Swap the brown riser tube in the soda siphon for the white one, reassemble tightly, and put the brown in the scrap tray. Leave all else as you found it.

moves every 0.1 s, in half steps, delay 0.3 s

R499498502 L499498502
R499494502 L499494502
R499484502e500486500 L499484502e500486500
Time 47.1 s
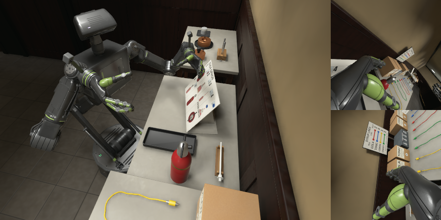C546 R471607367599490504508541409096t515488623i521606624m504606625r487607622l472604602e385657354 L530641451451503413413499549096t515512623i521394624m504394625r487393622l472396602e507703542

R497468503e497470500 L499468502e499470502
R496456502e500458500 L497456503e500458500
R496448502e506454500 L497448503e504452498
R499448502e506454500 L499448502e505452497
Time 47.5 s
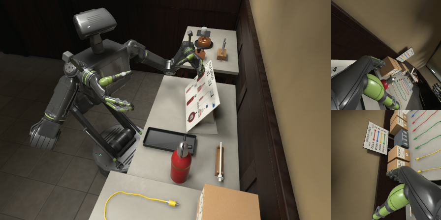C546 R471605367599490504508541409096t515488623i521606624m504606625r487607622l472604602e386656354 L530639451451503413413498549096t515512623i521394624m504394625r487393622l472396602e507702542

R499452502e503456500 L499452502e501456498
R499454502e500458500 L499456502e500458500
R497456503e500458500 L497456500e500458500
R497458503e500460500 L497458500e500460500
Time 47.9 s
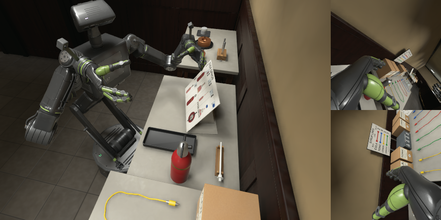C546 R471595367599490504508541409096t515488623i521606624m504606625r487607622l472604602e386646354 L530628452451503413413499549096t515512623i521394624m504394625r487393622l472396602e508692541

R499458502e500460500 L497458503e500460500
R499458502e500460500 L497458503e500460500
R499460502e498462499 L499460502e498462499
R497458503e500460500 L499458502e498460499
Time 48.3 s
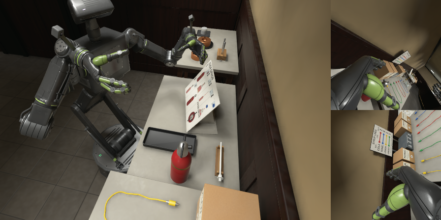C546 R471585367599490504508541409096t515488623i521606624m504606625r487607622l472604602e386637354 L530619451451503413413498549096t515512623i521394624m504394625r487393622l472396602e508683541

R496462502e497462500 L499462502e497462500
R497472503e493470499 L497472503e493470502
R499486502 L497486503e495486503
hold
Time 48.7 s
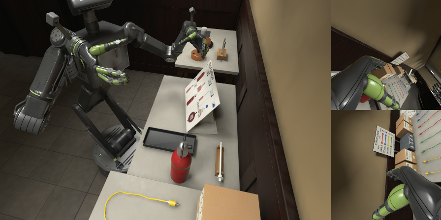C546 R471577367599490504508541409096t515488623i521606624m504606625r487607622l472604602e386628354 L530610451451503413413499549096t515512623i521394624m504394625r487393622l472396602e508674541

hold
hold
hold
hold
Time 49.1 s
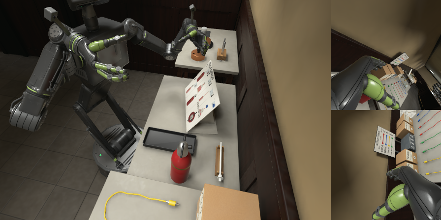C546 R471575367599490504508541409096t515488623i521606624m504606625r487607622l472604602e385624354 L530608452451503413413499549096t515512623i521394624m504394625r487393622l472396602e507670542

B502495502
B504485506
B508473511
B511462515
B514454518
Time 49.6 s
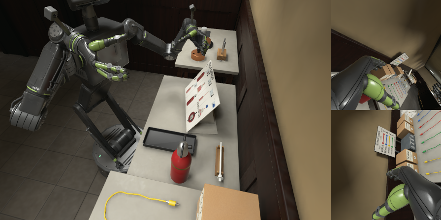C546 R472574367599490505508540409096t515488623i521606624m504606625r487607622l472604602e385624353 L530608452451503413413499549096t515512623i521394624m504394625r487393622l472396602e507670541

B517447521
B518444522
B518443523
B518444523
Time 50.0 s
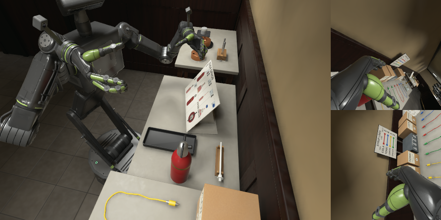C546 R471575352599490509513541410096t515488623i521606624m504606625r487607622l472604602e385625338 L526608439455503411411499545096t515512623i521394624m504394625r487393622l472396602e500670530

B516448521
R496496505 B514454518
B511463515
B508473511
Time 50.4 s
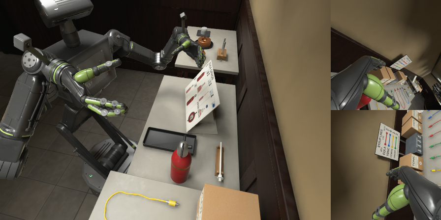C546 R474575332598490516519541411096t515488623i521606624m504606625r487607622l472604602e390624312 L522608423461503408408498539096t515512623i521394624m504394625r487393622l472396602e490670512

B505484506
hold
hold
hold
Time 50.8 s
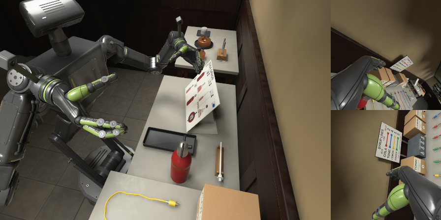C546 R475575319597490520523541412096t515488623i521606624m504606625r487607622l472604602e393624295 L520608412465503406406499535096t515512623i521394624m504394625r487393622l472396602e483670500

hold
hold
hold
hold
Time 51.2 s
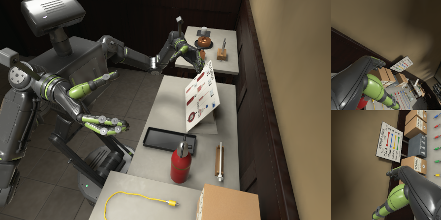C546 R476574321597490520523540411096t515488623i521606624m504606625r487607622l472604602e393624293 L520608414465503406406499535096t515512623i521394624m504394625r487393622l472396602e483670499

hold
hold
Ri500501500
Rt500495498i500507497m500503498r500501499
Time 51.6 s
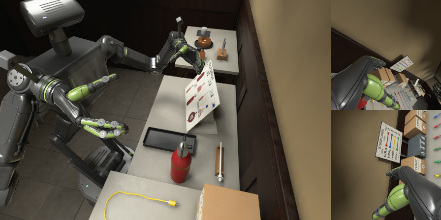C546 R475575319597490520523541412096t515488623i521606624m504606625r487607622l472604602e393624293 L520608413465503406406498535096t515512623i521394624m504394625r487393622l472396602e483670498

Rt498487494i500513493m500511494r500507496l500503498
Rt499481489i500523485m500519488r500514492l499509493
Rt502480485i500522484m500519486r500516489l498517486
Rt500487488i500513489r500516488l498518483
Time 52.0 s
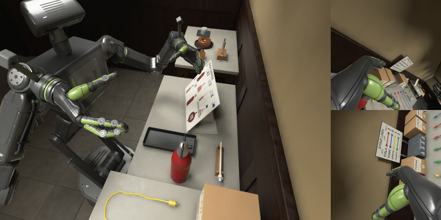C546 R475574320597490520523541412096t515486622i521608623m504608624r487607621l472604602e393624293 L520608413465503406406499535096t515512623i521394624m504394625r487393622l472396602e483670498

Rt500494493i500505494m500507493
Ri500500498r500507494
hold
R499498502m500501500r500502498l499503497
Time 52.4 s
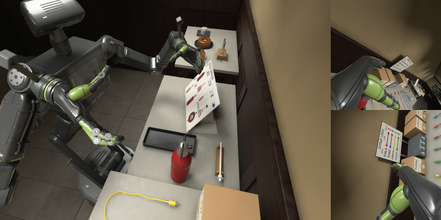C546 R475574320597490520523541412096t515465607i521630608m504628610r487626609l471620589e393624293 L520608413465503406406498535096t515512623i521394624m504394625r487393622l472396602e483670498

R502502507503496500500
R511510518511490499500
R521520531520482499500
R530530548528476498500e513520503
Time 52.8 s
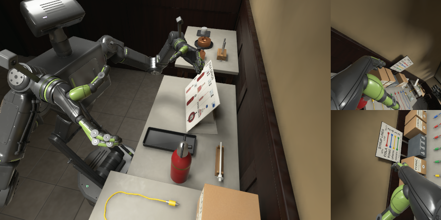C546 R476575320597490520523541412096t515464606i521629607m504630608r487631604l470624585e393624293 L520608413465503406406499535096t515512623i521394624m504394625r487393622l472396602e483670498

R534538561538468499500e514528505
R535546576550462501500e514536505
R531552586564458503500e521546510
R526552595577454506500e521554513
